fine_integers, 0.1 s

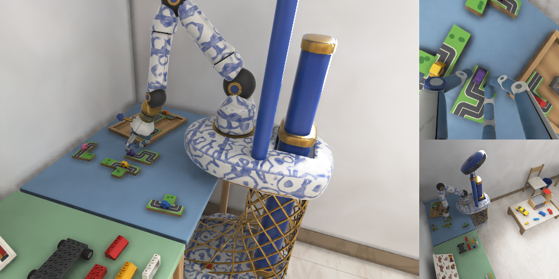R 445 74 795, 42 -2 -91, -4 -100 0, 28, tips 0 -43 147, 10 6 147, -10 6 147. Base. Camera -117 944 1436, 23 -83 -51, -95 -31 7
44526,7416,79466,30585,-680,6815,2757,0,-4264,14679,987,570,14671,-985,558,14683,0,0,0

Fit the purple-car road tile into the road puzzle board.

44603,7511,78369,30586,-673,6812,1862,0,-3783,14678,542,322,14666,-489,260,14678,4,-3,0
